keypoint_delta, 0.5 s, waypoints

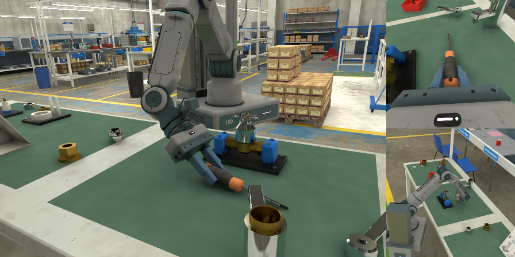R 41 302 565, 60 63 -50, -64 1 -77, 32. Base. Camera 325, -1 32 95, 100 4 0

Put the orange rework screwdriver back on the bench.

R501503500516504522480504479 B500500500
